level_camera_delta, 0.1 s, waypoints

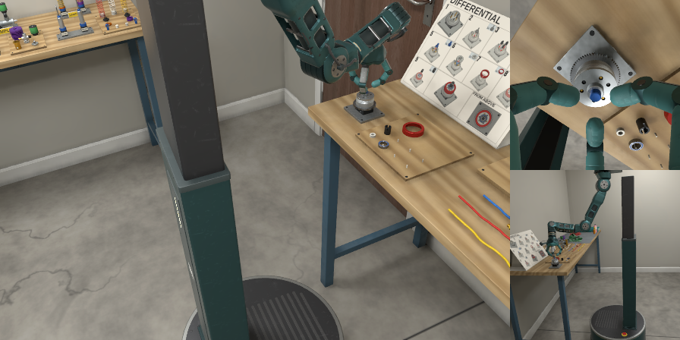R 277 754 1296, 0 100 0, 63 0 -77, 33, tips 0 -25 136, 22 12 136, -21 12 136. Base. Camera 830, -4 63 78, 100 6 0

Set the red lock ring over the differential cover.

R500490500500498500500t500500500i499500500m501500500 B500500500
